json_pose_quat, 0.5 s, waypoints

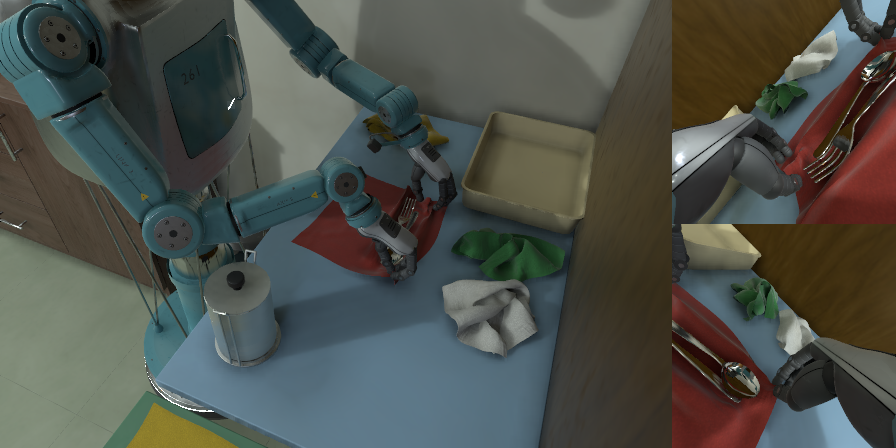R 525 -72 835, -2 0 -100, 100 -5 -2, 0, tips 15 45 122, 23 54 124, 5 55 123. L 539 167 816, 4 -1 -100, -97 26 -4, 28, tips 15 -25 124, 21 -68 125, 4 -68 125. Base. Camera 661 -713 1582, -26 67 -70, 93 37 0
{"right": {"position": [0.525, -0.072, 0.835], "rotation": [0.007, -0.725, -0.689, 0.006], "gripper": 0.000, "thumb": [0.015, 0.045, 0.122], "index": [0.023, 0.054, 0.124], "middle": [0.005, 0.055, 0.123]}, "left": {"position": [0.539, 0.167, 0.816], "rotation": [0.011, -0.609, 0.793, -0.017], "gripper": 0.028, "thumb": [0.015, -0.025, 0.124], "index": [0.021, -0.068, 0.125], "middle": [0.004, -0.068, 0.125]}, "base": [0.000, 0.000, 0.000]}

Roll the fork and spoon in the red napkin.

{"right": {"position": [0.525, -0.072, 0.834], "thumb": [0.018, 0.062, 0.114], "index": [0.020, 0.041, 0.118], "middle": [0.004, 0.051, 0.122]}, "left": {"position": [0.538, 0.168, 0.812], "rotation": [0.012, -0.608, 0.793, -0.018], "gripper": 0.000, "thumb": [0.017, -0.051, 0.118], "index": [0.021, -0.051, 0.120], "middle": [0.004, -0.059, 0.122]}}
